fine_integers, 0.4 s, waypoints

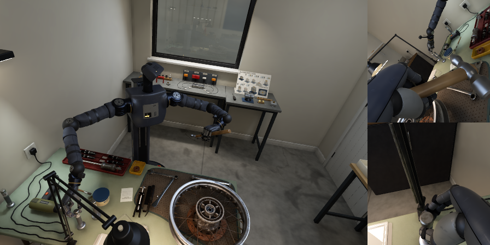R 607 -602 140, 56 25 -79, 36 -93 -4, 14, tips 14 32 124, 22 60 125, 6 62 125, -10 43 56, -22 42 51. L 501 250 292, 17 -43 -88, 9 90 -42, 0, tips 14 -52 120, 21 -53 124, 4 -43 121, -13 -47 121, -27 -46 108. Base. Camera 1377 -527 1157, -70 47 -54, 49 86 11
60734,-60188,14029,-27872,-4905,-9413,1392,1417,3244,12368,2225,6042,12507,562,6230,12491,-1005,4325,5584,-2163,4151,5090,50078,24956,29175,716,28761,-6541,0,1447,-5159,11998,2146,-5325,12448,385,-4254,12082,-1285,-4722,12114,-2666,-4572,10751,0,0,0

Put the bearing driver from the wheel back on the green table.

60640,-60179,12118,-27887,-4886,-9421,8,1697,6131,11081,2011,4399,11785,598,4909,11983,-1019,4355,5561,-2091,4067,5163,49983,24994,29318,680,28878,-6569,0,2337,-7926,10272,1887,-2194,10523,540,-3903,11766,-1285,-4716,12115,-2738,-4455,10723,13,0,-12
